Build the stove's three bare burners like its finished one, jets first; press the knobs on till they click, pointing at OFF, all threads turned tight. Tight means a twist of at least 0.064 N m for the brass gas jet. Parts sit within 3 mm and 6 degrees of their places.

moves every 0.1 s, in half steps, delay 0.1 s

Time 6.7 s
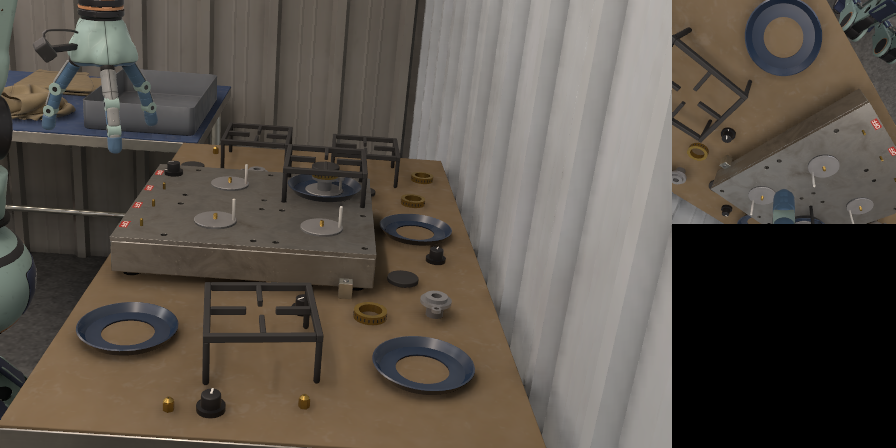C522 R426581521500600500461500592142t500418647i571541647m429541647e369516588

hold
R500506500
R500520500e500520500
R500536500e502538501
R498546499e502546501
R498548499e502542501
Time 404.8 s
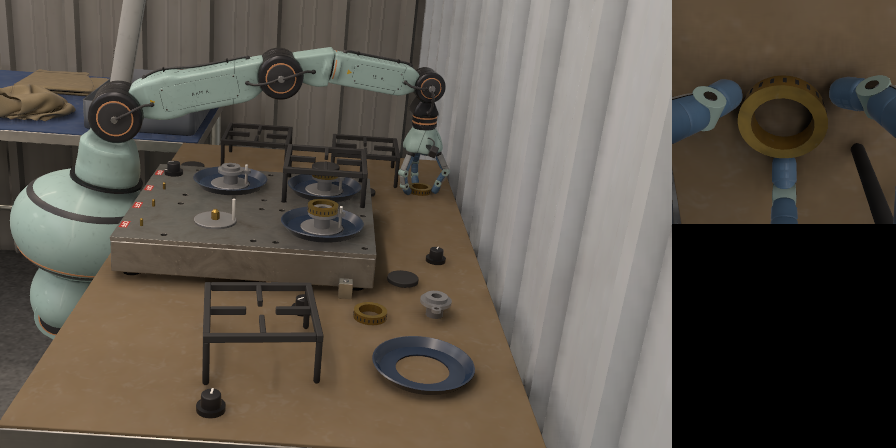C522 R562662720504600500406504534060t500463647i535520647m467519647e474596708

Rt500502500i495497500m505497500
Rt500500499m501499500
hold
Ri495497500
Rt500499500
Ri494497499
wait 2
Ri495497500m500500499
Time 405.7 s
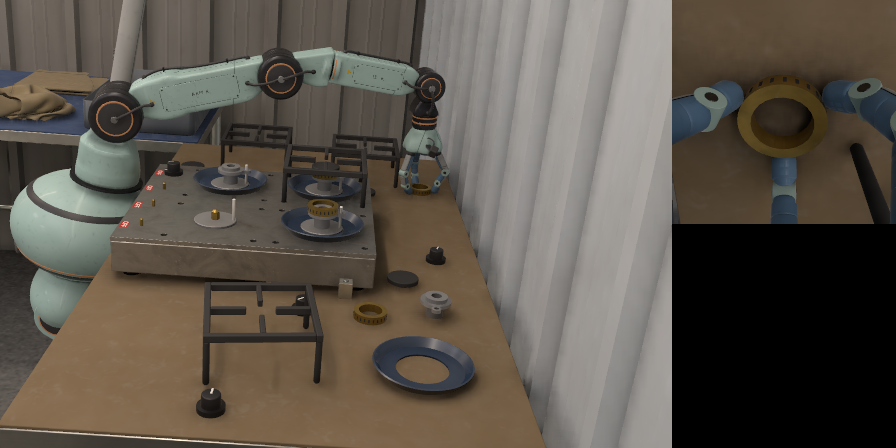C522 R562662720504600500406504534056t500463646i530517647m469518647e474596708

hold
Ri499500500m502499499
Rt500505499i493496498m509495498
Rt500511497i486492495m515491495
Rt500513496i482490493m518489493
R502500501501500498500m517490494
R502486501
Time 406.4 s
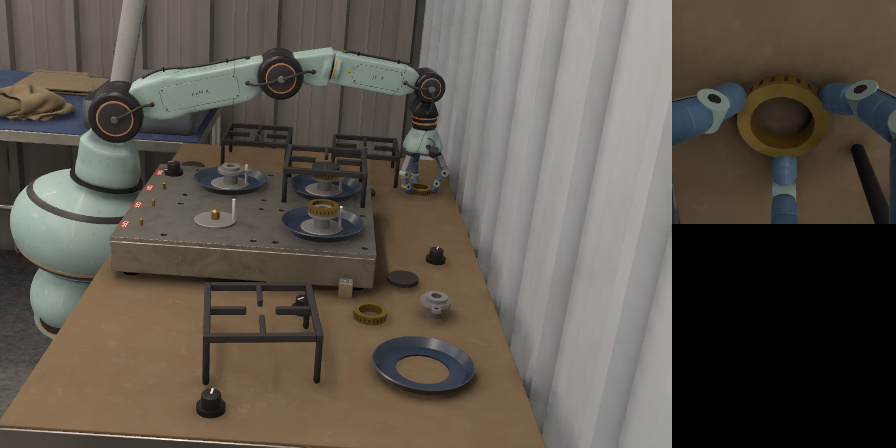C522 R562662720504600500406504534051t500465646i529516646m471517646e474596708

R500468500501500498500
R497434498502500497500i484491494
R488404493m517491494
R462390478500500500500
R435390464498500503500
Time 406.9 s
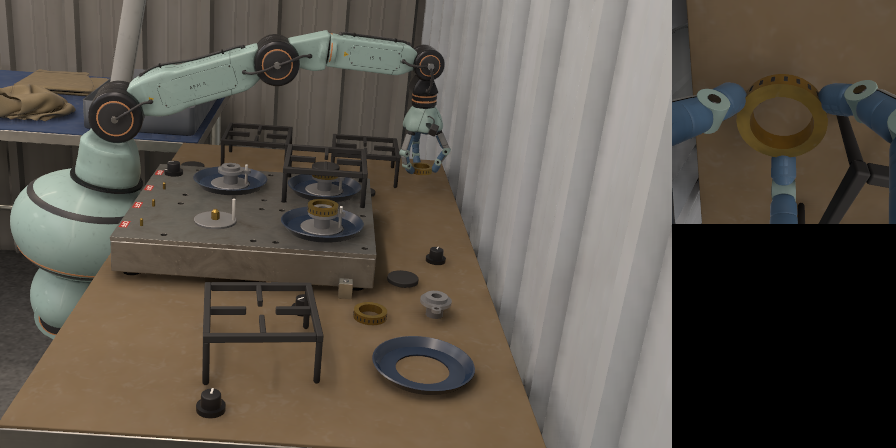C522 R561649719506600501406505534051t500465646i528516646m471516646e471588708

R407386450
R386392441499502502500
R378402436499508502500
R378420436501516503500
R376452435501520503500
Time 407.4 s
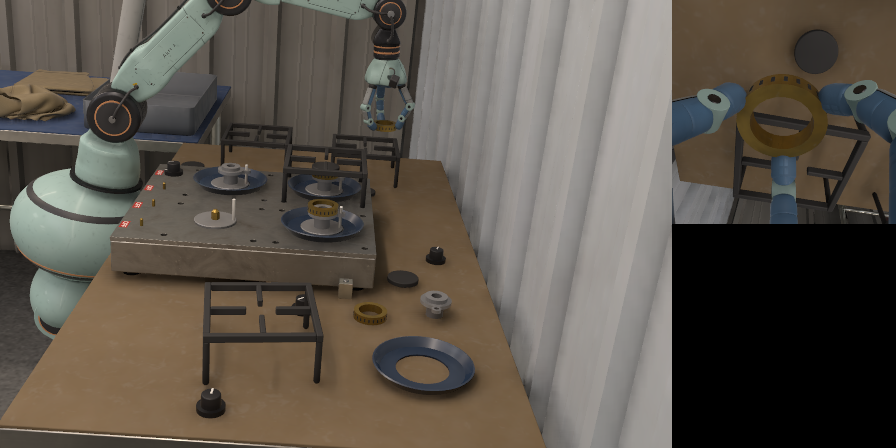C522 R532618704506600500408505538051t500465646i528516646m471516646e446551700

R377482433500518504500
R377496433500518504500
R379498434498520503500
R378498436499520502500
R381500438501518503500
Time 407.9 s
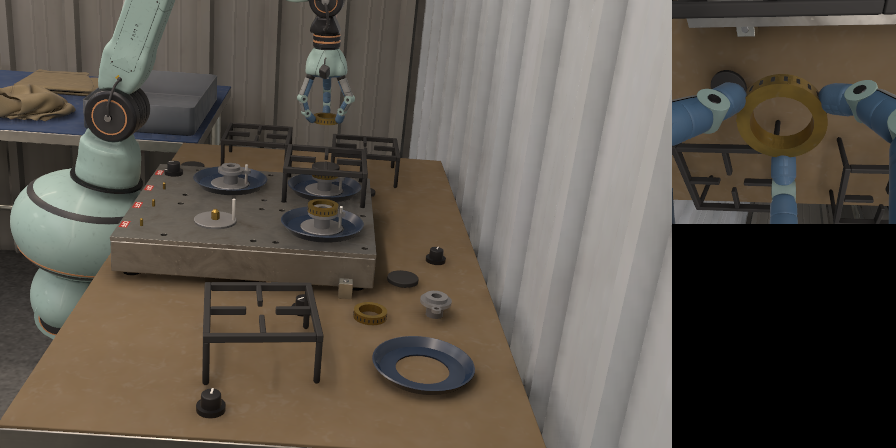C522 R498614686505600500416504554051t500465646i528516646m471516646e414532695

R391502441500518504500
R408506451498516503500
R440512468499510502500
R470516483
R491512492
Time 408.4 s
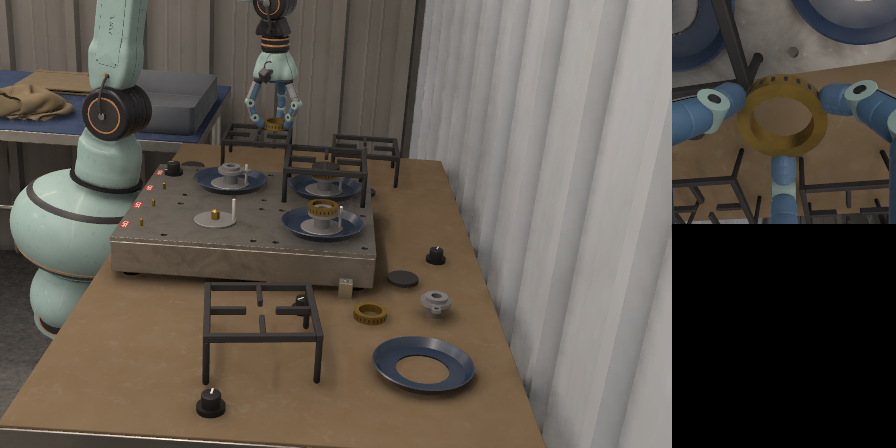C522 R474615674505600500424504565051t500465646i528516646m471516646e392528699

R499504497
hold
R500500500499500502500
Rm518492494
B500499500
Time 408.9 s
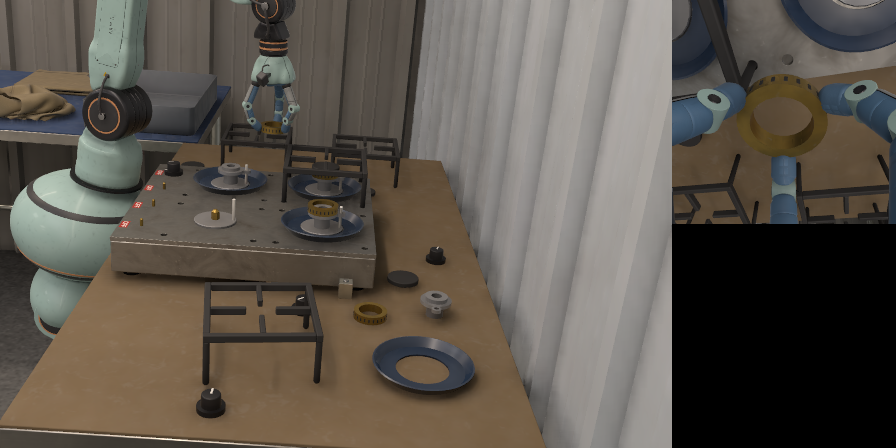C522 R473617674503600500424503565051t500465646i528516646m471516646e392528699

R500498500 B498495500
B494488500
B489481500
B486474500
B484470500
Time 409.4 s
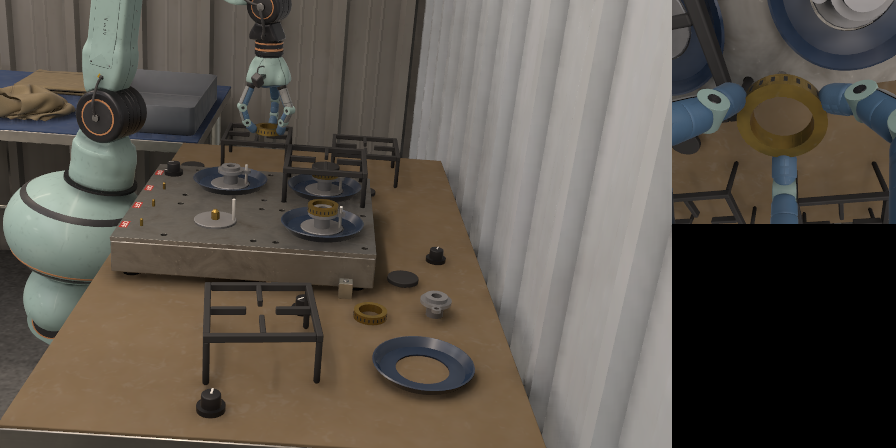C522 R470617668503600499424503565051t500465646i528516646m472517646e390528694

B484470500
B485472500
B488477500
B491483500
B495491500
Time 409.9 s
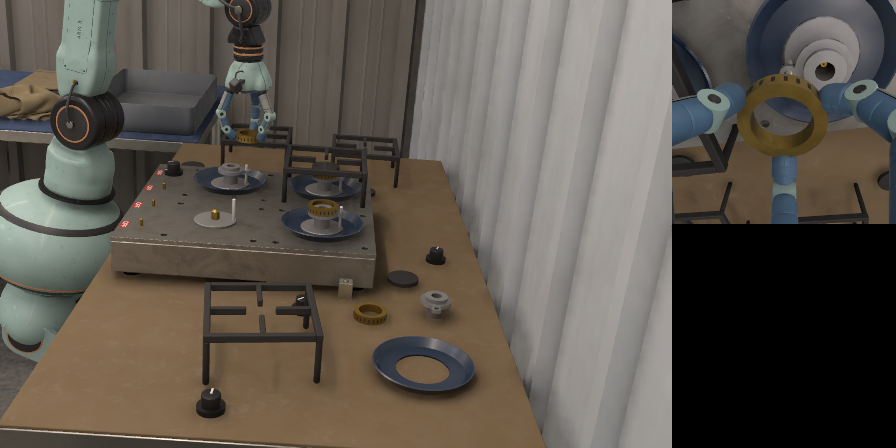C522 R462617652503600500424503565051t500465646i529516646m472517646e381528679

hold
hold
hold
hold
hold
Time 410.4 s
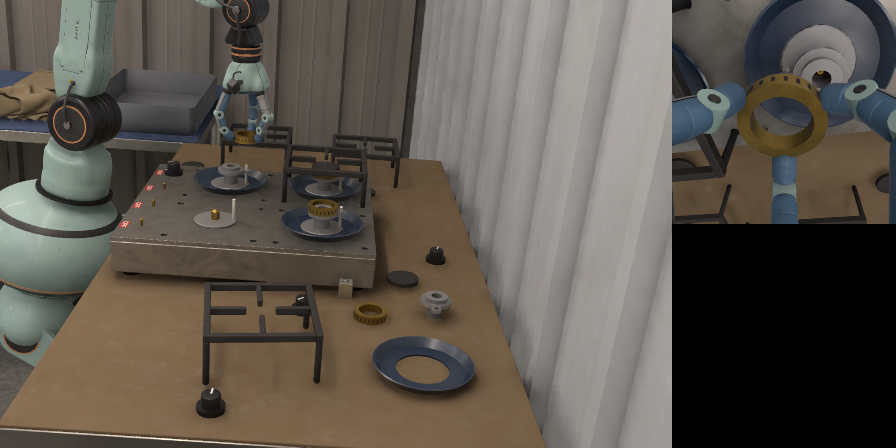C522 R462617652503600499424503565051t500465646i529516646m472517646e380528677

hold
hold
R486506504500508500500
R471516507500518500500
R463538509500524500500
R465554510500524500500
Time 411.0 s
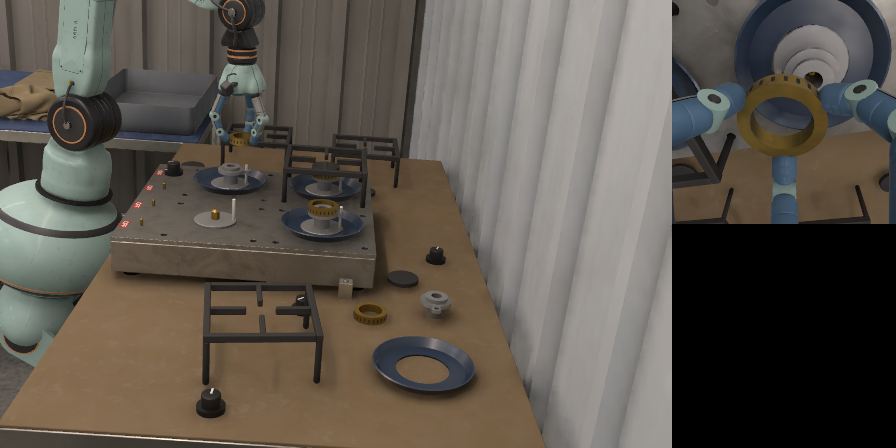C522 R459618652503600499427503568051t500465646i529516646m472517646e378528677

R478548506500514500500
R492528502
R498512499
hold
hold
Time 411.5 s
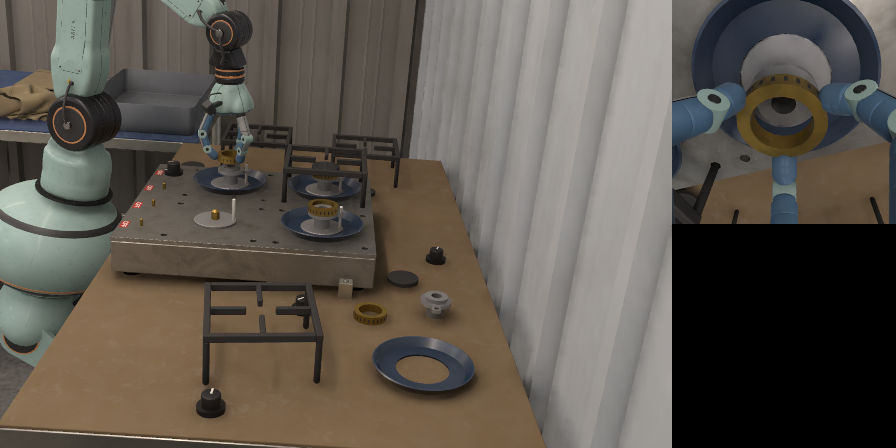C522 R453629654503600499436503577051t500465646i529516646m472517646e377528678

hold
R499506506487500499500
R499512513475500500500
R499512511482500499500
R501510503
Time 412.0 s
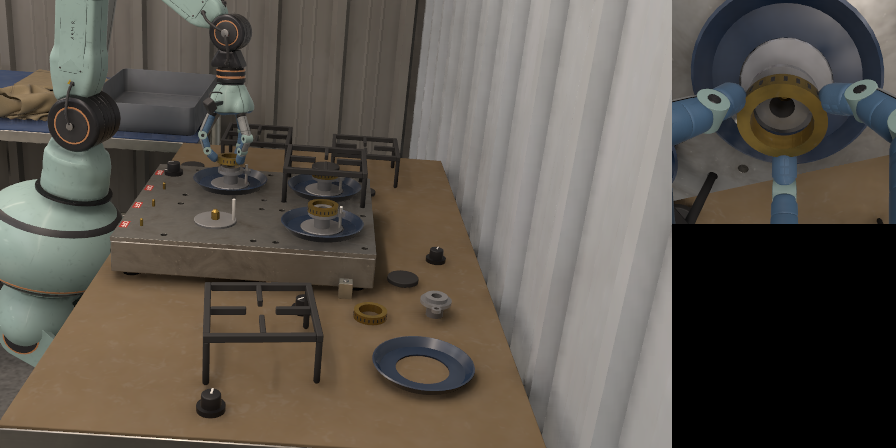C522 R453630655503599488436511576051t500465646i529516646m472517646e375528677

R500508496
R499504493
R498500495
R500498496
R500500496507500499500
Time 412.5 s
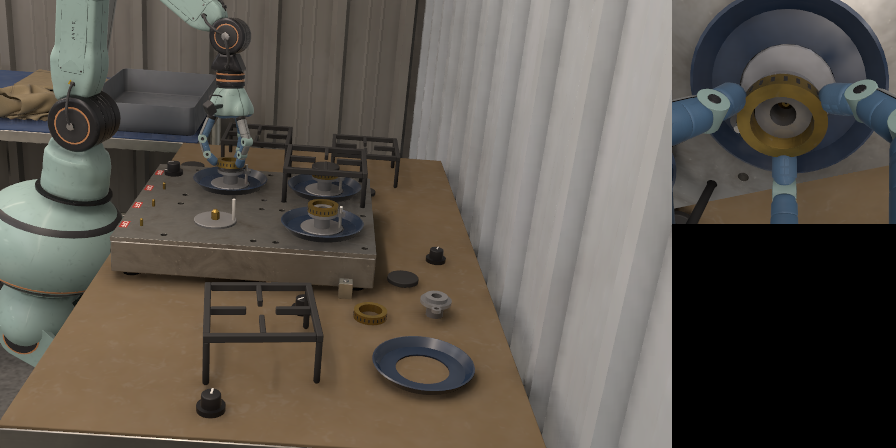C522 R453632654504599487436512576051t500465646i529516646m472517646e376528676

R500504496514500499500
R498504495516500500500
R497504496513500501500i484492495m517491493
R498504499
R499504502
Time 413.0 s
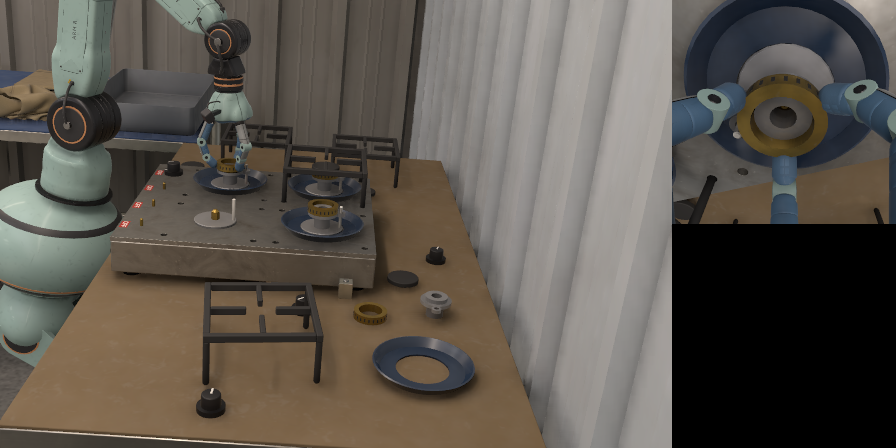C522 R453633653504600498436504577051t500465646i529516646m472517646e378528677

hold
hold
hold
R500500500t500506499i492496498m509495498
Rt500499500i499500500m501500500
Rt500498500i502501500m498501500
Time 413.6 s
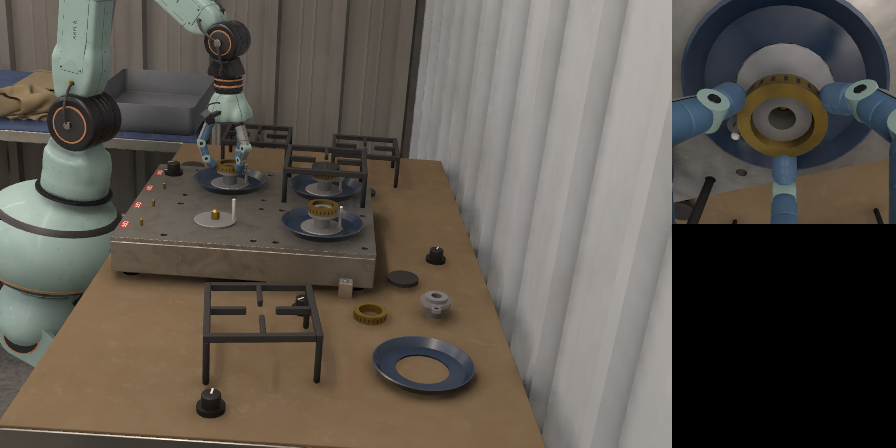C522 R453633653504600498436504577052t500465646i529516647m471517646e378528677

Rt500496500i503502500m497502500
Rt500493500i508505500m493504500
Rm493504500
Rt500497501i505503500
hold
Rm499500500
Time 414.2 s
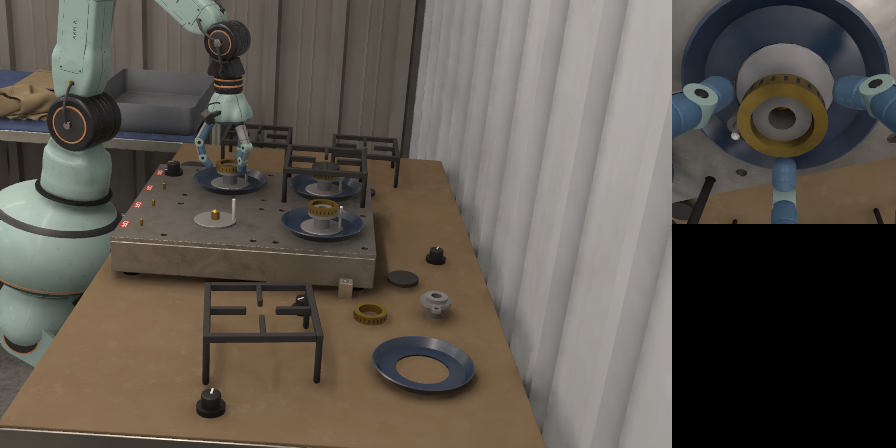C522 R453633653504600498436504577068t500457646i537521647m464521647e378528677

hold
hold
R500486500t500493500i505503500m494503500
R499472502
R496458511
R490452526502496501500
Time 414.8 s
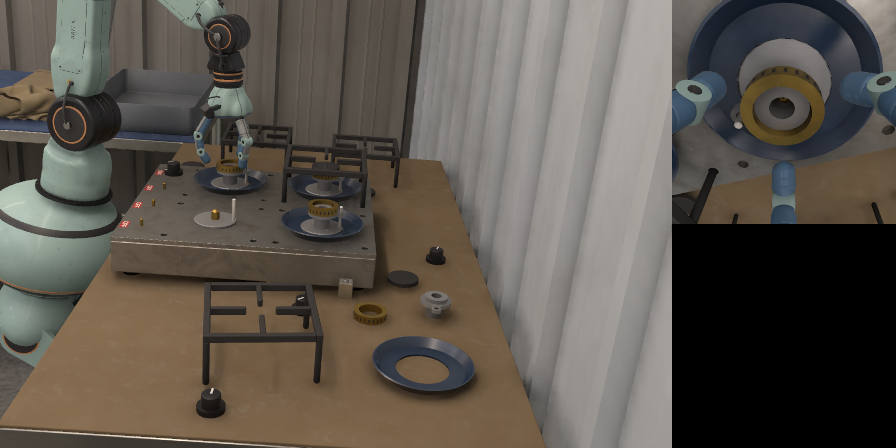C522 R453629654504600498436504577080t500451647i541524647m458524647e376528678

R476470555502492501500i501501500
R466490584501490503500
R457498605501486503500
R453502616501484503500
R450508618501484503500
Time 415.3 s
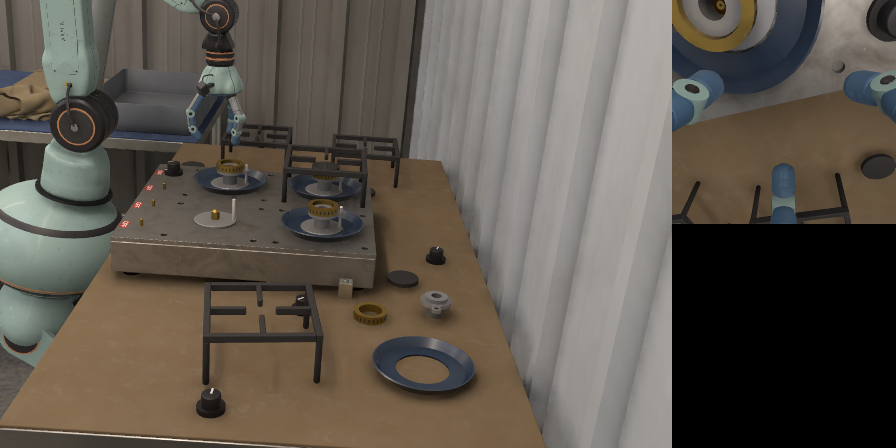C522 R445624675503600498429503571082t500450647i542525647m457524646e363528674

R451518619503484504500
R451542619503484502500
R452564622503484502500
R450578621504486505500
R451584619504486505500
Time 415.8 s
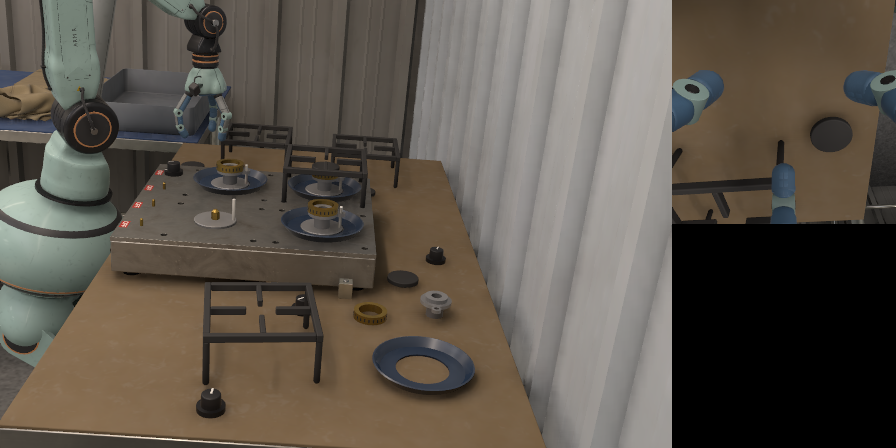C522 R432634707502600498419503559083t500450647i542525647m457524646e369529661

R457580605503486502500
R463570587503488502500
R476546555503492502500
R487524527
R494510510
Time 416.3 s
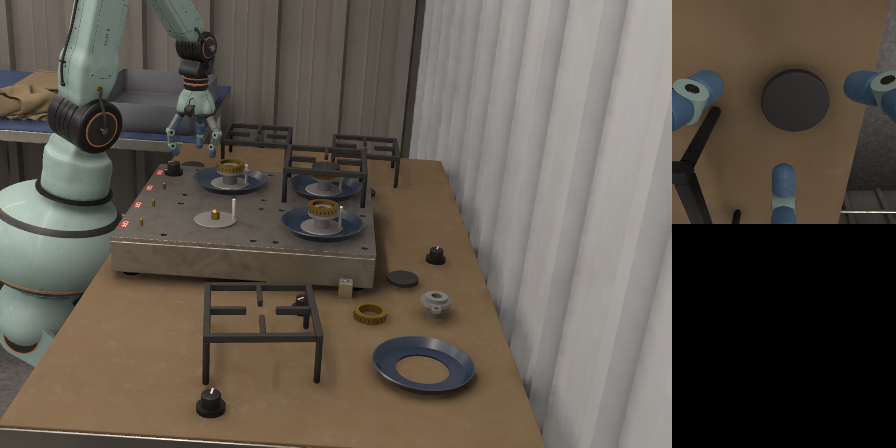C522 R423651730500600498414501551083t500450647i543525647m457524646e390529675

hold
hold
hold
R494520506t500505500i496497500m505498500
R490538510
R493540508t500505500i496497500
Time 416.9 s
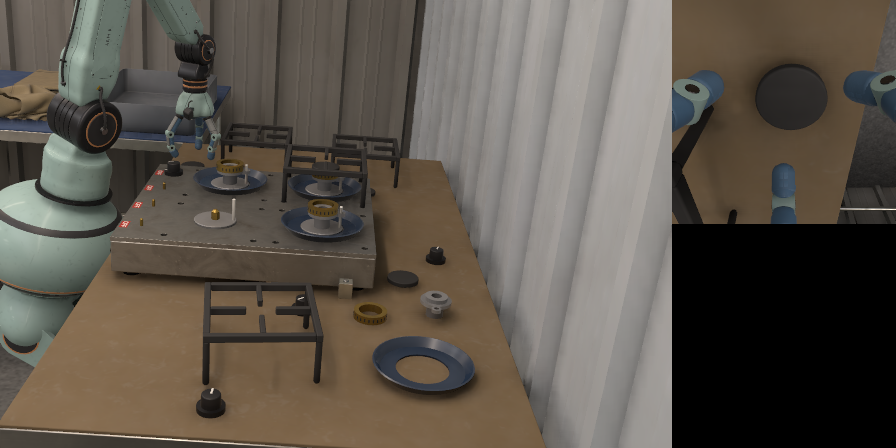C522 R422654731500600500414500551081t500451647i542524647m458524646e392530677

R498534503t500505500i496498500m504497500
R500526500t500505500i495498500m504497500
R500516500t500505500i495498500m504497500
R500508500t500506500i496497500m504498500
Rt500506500i496497500m504498500
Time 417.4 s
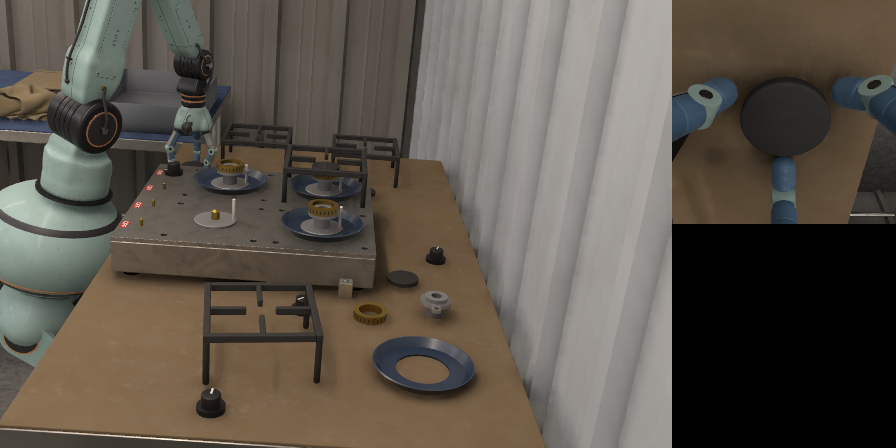C522 R421662732500600500414500551065t500460647i535521647m465520647e396531684

Rt500506500i496497500m504498500
Rt500506500i495497500m504498500
Rt500501500i495497500m504498500
Rt500503499i498499499m501499500
Rt500508498i492495498m507496498
Rt500513496i486492495m514492495
Rt500515495i482490494m517490494
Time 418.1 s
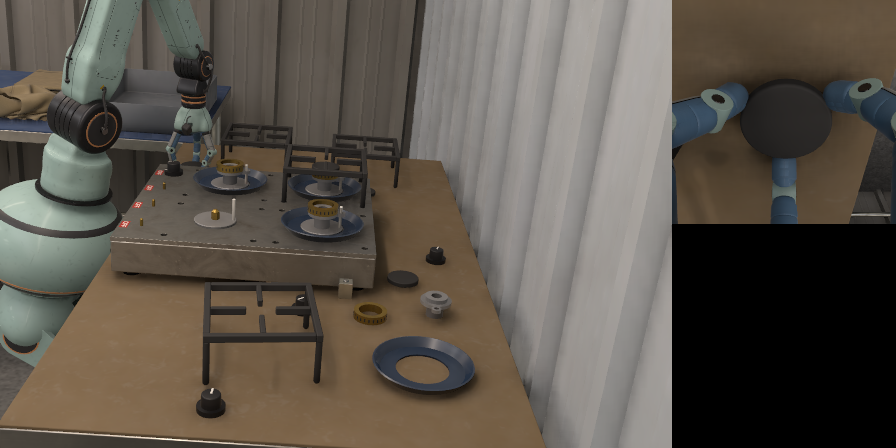C522 R421662732500600500414500551053t500467647i531518647m470518646e397531684

hold
Ri483490494
R500500500
R500498500
R500486500
R502468497
R506438481500502500500
R517410461500504500500
R530394430500508500500
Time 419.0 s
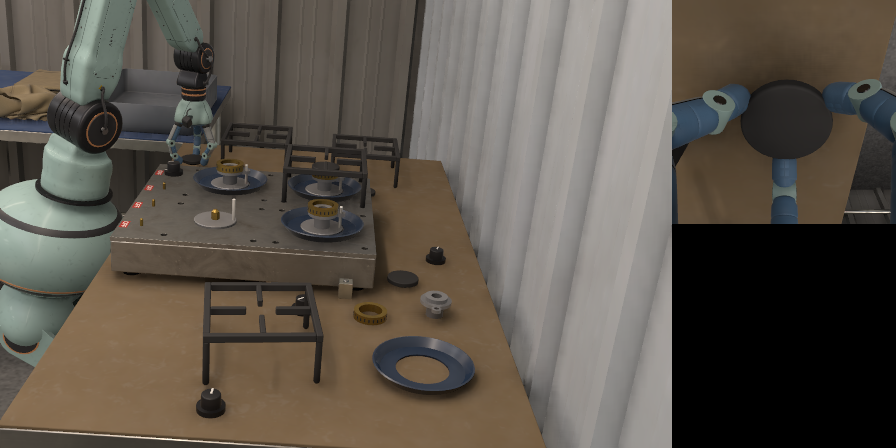C522 R421655731500600500414500551052t500468647i530518647m470518646e392530677

R541394402500512500500
R549396383499516502500
R551406377497516501500
R552436378497516501500
R553466376497516501500
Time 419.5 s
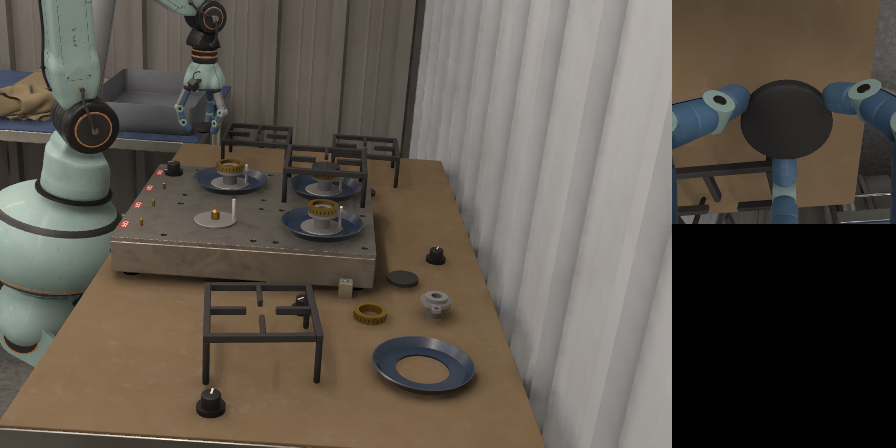C522 R432627704500600501421499561052t500468647i530518647m470518646e366529660

R553486376496514500500
R553496376496514500500
R553500376497516498500
R551502380497516498500
R543508395496512500500
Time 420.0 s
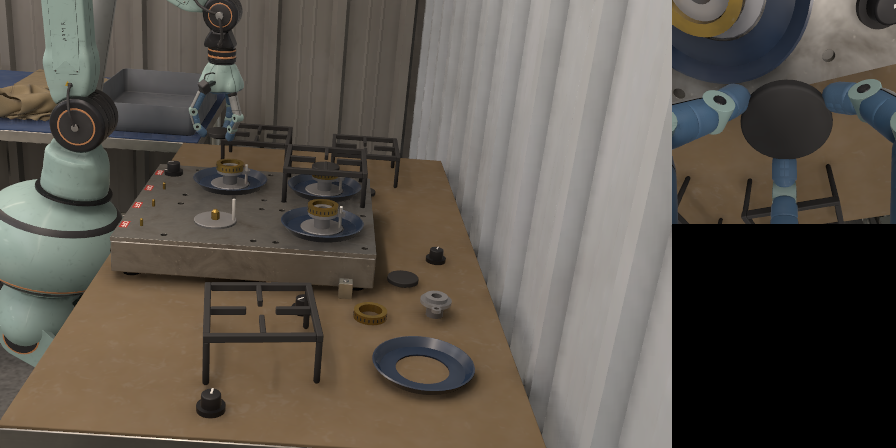C522 R447623670500600502430499572052t500468647i530518647m470518646e366528675

R533516420497510501500
R519520453
R509520480497502498500
R501512494
hold
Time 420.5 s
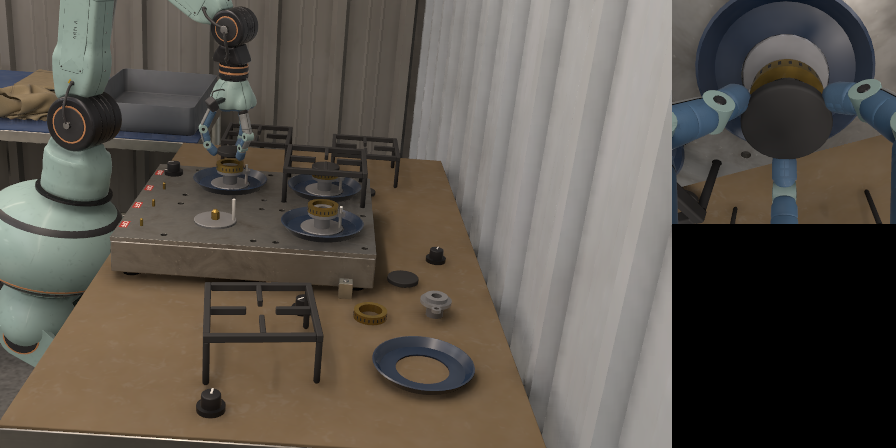C522 R454627652500600501436499577052t500468647i530518647m470518646e379528677

R500500500
hold
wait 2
R500500500
R497504501
R497508501
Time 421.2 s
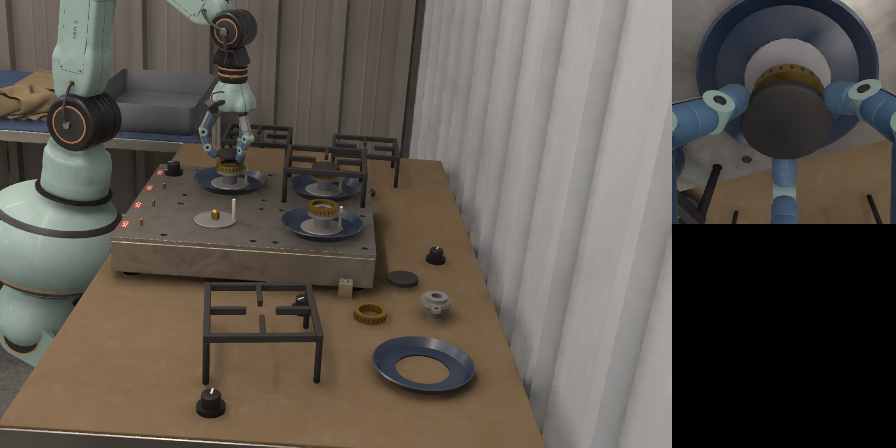C522 R454628652500600500436500577052t500468647i530518647m470518646e379528677

R500510500
R500510500
R500508500
R499508502
R500510500
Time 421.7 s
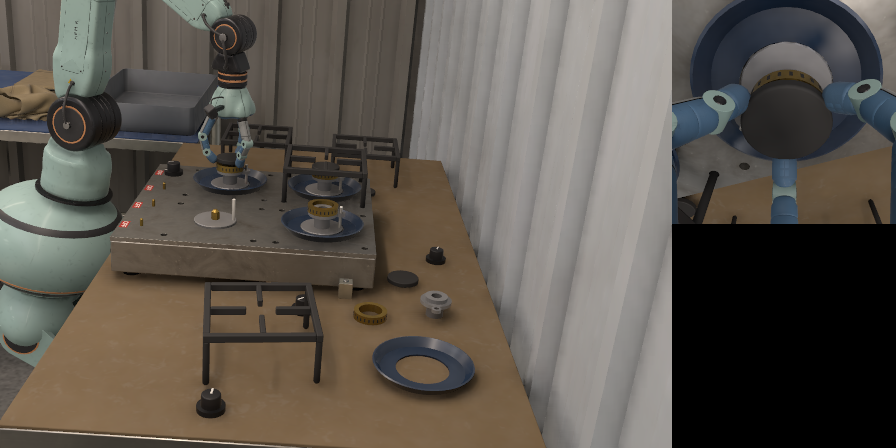C522 R454630652500600500436500577052t500468647i530518647m470518646e380528677

R500508500
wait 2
Rt500510497i487492496m513492496
Rt500503499i496497499m504497499
Rt500499500i501501500m499501500
Rt500497500i503502500m497502500
Rt500495500i504502500m496502500
Rt500489500i508504500m492504500
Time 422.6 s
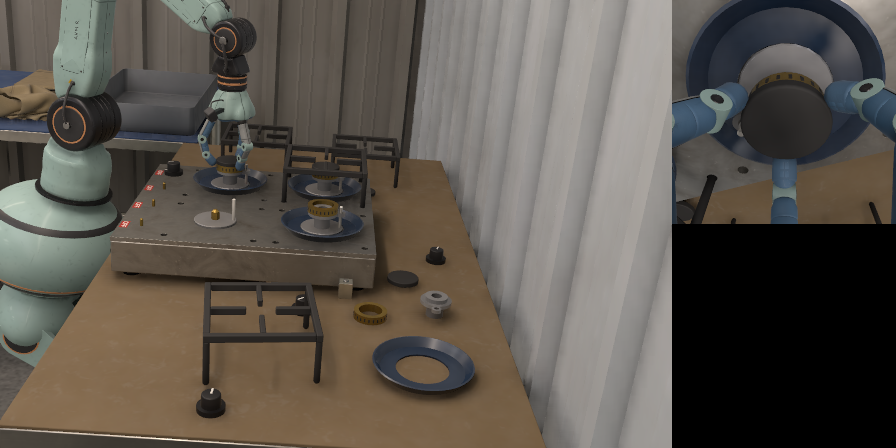C522 R454632653500600500436500577057t500466647i532519647m468519646e380528677

Rt500492500i505503500m495503500
hold
hold
hold
R500486500t500488500i510506500m490505500
R501472503501502503500t500476500i521511500m480511500
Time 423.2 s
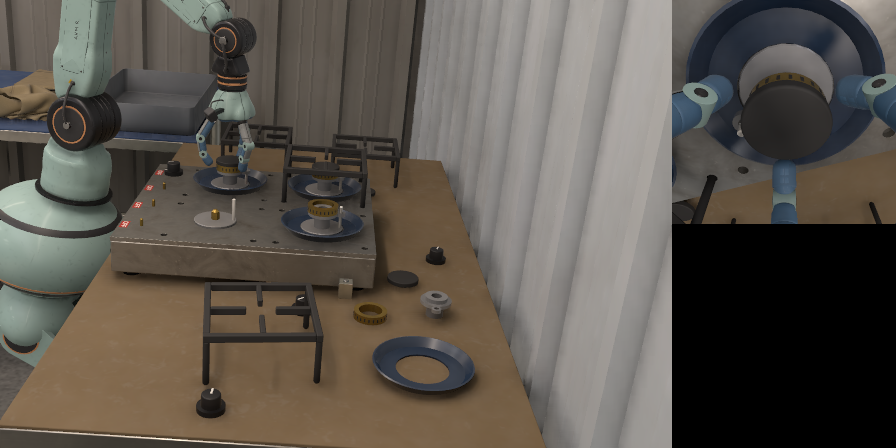C522 R454632653500600500436500577072t500456647i538522647m462522646e380528677

R499458513501504503500t500476500i521512500m479512500
R501450531500506500500
R502466561500512500500
R504488592500518500500
R507498614500524500500
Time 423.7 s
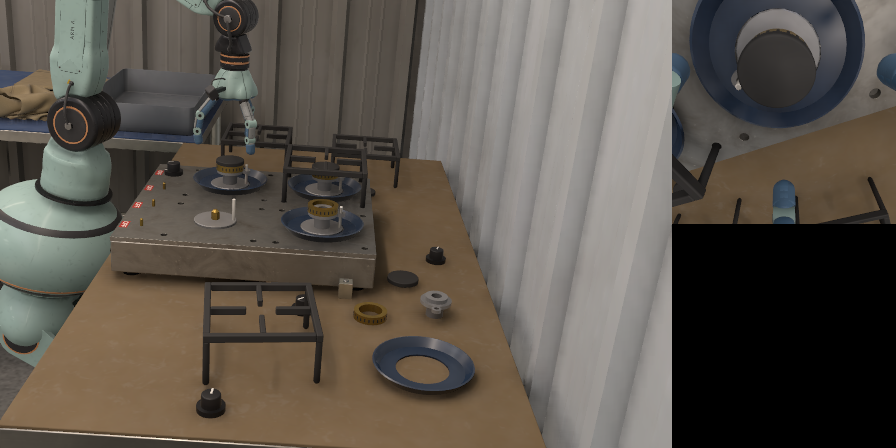C522 R454622660499600500440500580124t500430647i560535647m440535647e375528677

R507500626502526501500
R505500629503526499500
R506502632503526499500
R506502632503526499500
R507502630503526499500
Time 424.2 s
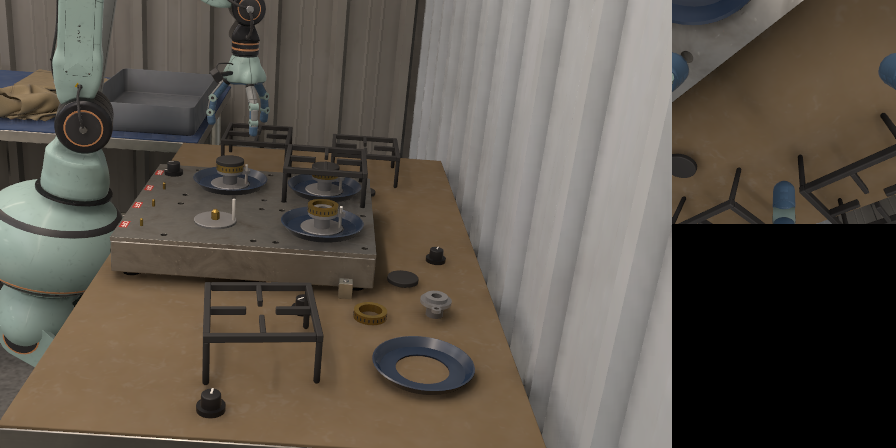C522 R456621694500600499461501592125t500429647i561535647m439535647e378528671

R507502630504528500500
R506508632503528502500
R506528632502526501500
R506548627503526499500
R506562616503524499500
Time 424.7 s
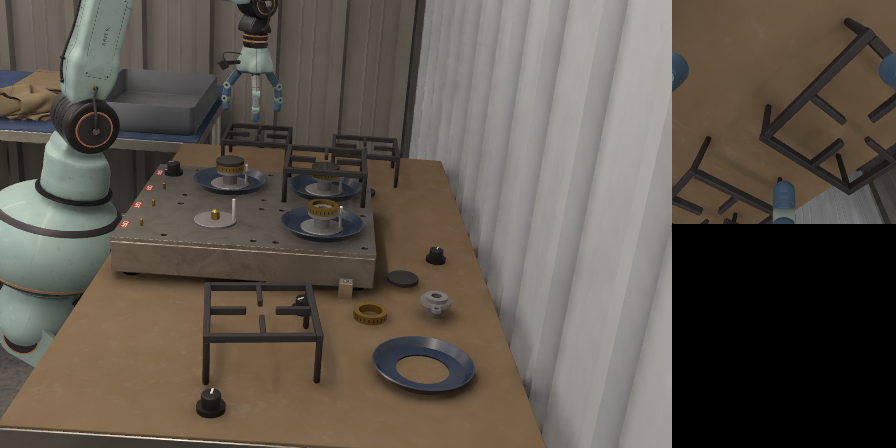C522 R458624729500600499485501599125t500429647i561535647m439535647e395531678

R506564595503518499500
R502548561504512500500
R500528532
R500510512503502499500
hold
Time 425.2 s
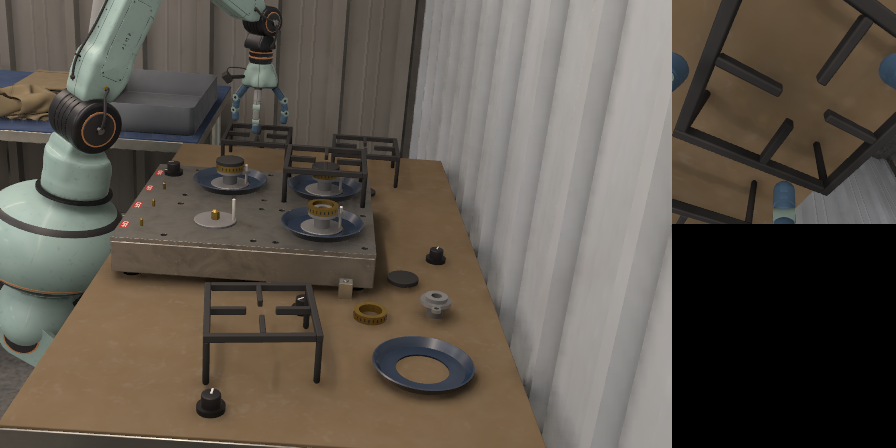C522 R459637751500600500500500600125t500429647i561535647m439535647e407536693

hold
hold
Rt500499500i493496501m508495501
Rt500497500
Ri493496501m507496501
Rt500497500i495497500m505497500
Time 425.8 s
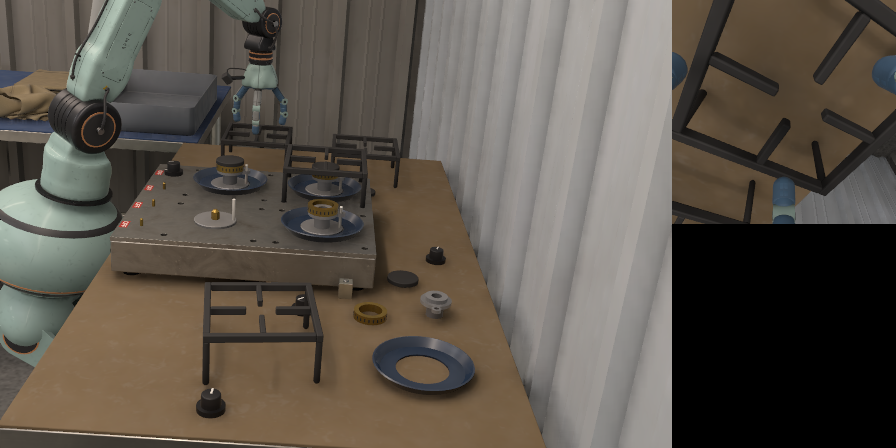C522 R459637751500600500501500600118t500428647i556533648m445532647e407536693

Rt500497500m504498500
Rt500497500i497498500m504498500
Rt500496499i497498499m503498499
Rt500496499m503498499
Rt500496499i497498499
hold
Rt500497500
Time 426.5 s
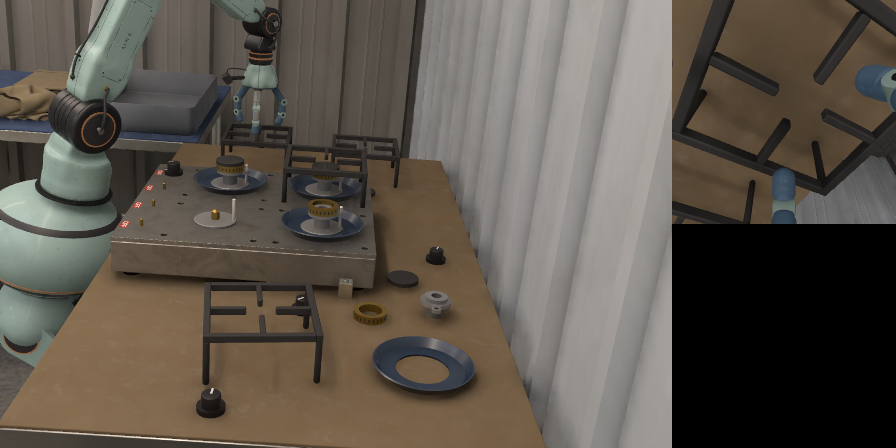C522 R459637751500600500501500600111t500420646i548528647m453527647e407536693

hold
R500504500t500492497
R499518502t500491496
R499534506t500491496
R499542506
R499544502
